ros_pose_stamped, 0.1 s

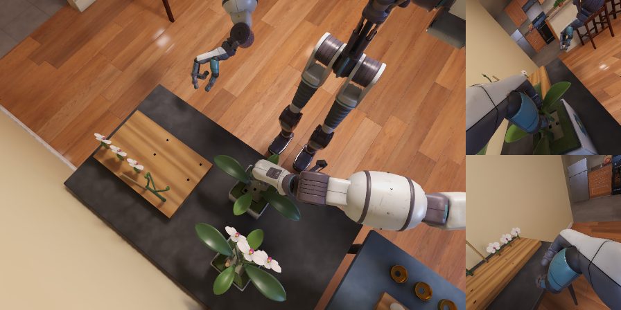R 342 -427 133, 74 27 -62, 34 -94 0, 12, tips 21 35 153, 23 81 155, 9 54 93. L 546 -3 197, 11 -10 -99, -8 99 -11, 0, tips 22 -46 152, 24 -72 154, 8 -56 79. Base. Camera 786 57 1147, -26 -19 -95, -59 81 0
right_pose: {position: {x: 0.3424, y: -0.4271, z: 0.1330}, orientation: {x: -0.886, y: -0.158, z: -0.429, w: 0.074}}
right_gripper: {position: 0.0123}
right_thumb: {thumb_x: 0.0211, thumb_y: 0.0353, thumb_z: 0.1530}
right_index: {index_x: 0.0231, index_y: 0.0815, index_z: 0.1548}
right_middle: {middle_x: 0.0086, middle_y: 0.0545, middle_z: 0.0929}
left_pose: {position: {x: 0.5460, y: -0.0027, z: 0.1970}, orientation: {x: -0.044, y: 0.996, z: -0.054, w: 0.054}}
left_gripper: {position: 0.0000}
left_thumb: {thumb_x: 0.0220, thumb_y: -0.0464, thumb_z: 0.1523}
left_index: {index_x: 0.0243, index_y: -0.0717, index_z: 0.1537}
left_middle: {middle_x: 0.0084, middle_y: -0.0559, middle_z: 0.0790}
base: {forward: 0.0000, left: 0.0000, turn_left: 0.000}

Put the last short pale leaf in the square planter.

right_pose: {position: {x: 0.3425, y: -0.4270, z: 0.1331}, orientation: {x: -0.886, y: -0.158, z: -0.429, w: 0.074}}
right_gripper: {position: 0.0121}
right_thumb: {thumb_x: 0.0210, thumb_y: 0.0354, thumb_z: 0.1530}
right_index: {index_x: 0.0230, index_y: 0.0813, index_z: 0.1548}
right_middle: {middle_x: 0.0086, middle_y: 0.0538, middle_z: 0.0922}
left_pose: {position: {x: 0.5471, y: -0.0019, z: 0.1962}, orientation: {x: -0.044, y: 0.996, z: -0.054, w: 0.054}}
left_gripper: {position: 0.0005}
left_thumb: {thumb_x: 0.0244, thumb_y: -0.0592, thumb_z: 0.1482}
left_index: {index_x: 0.0260, index_y: -0.0593, index_z: 0.1493}
left_middle: {middle_x: 0.0084, middle_y: -0.0559, middle_z: 0.0789}
base: {forward: 0.0000, left: 0.0002, turn_left: 0.000}
